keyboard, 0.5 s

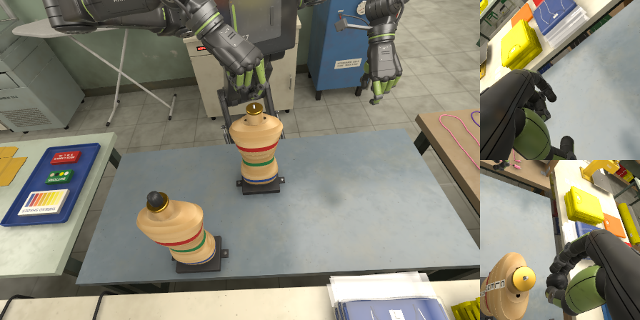R -23 323 450, -2 100 0, 88 1 -48, 18, tips 15 29 124, 23 61 125, 6 64 126, -10 43 56, -22 42 51. L 313 470 568, 1 100 0, 0 0 100, 34, tips 16 -13 110, 15 -81 110, 6 -43 74, -10 -40 66, -22 -39 60. Base. Camera 738, -9 78 61, 99 11 0

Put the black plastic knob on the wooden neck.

R> d9 f9 w16 x15 L> x1
